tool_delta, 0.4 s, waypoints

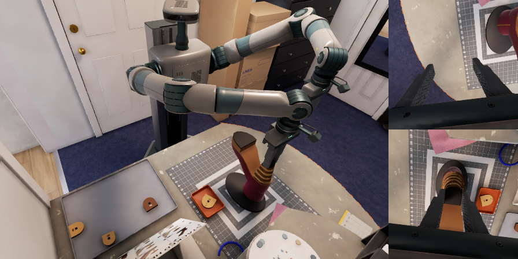R 308 615 478, 1 100 -1, -83 0 -56, 33. L 471 558 666, 0 100 0, -83 0 -56, 79. Base. Camera 909, 3 70 72, 100 -4 0

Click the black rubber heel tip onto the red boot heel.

R500500497500498500467 L502500501500500500500 B500500500
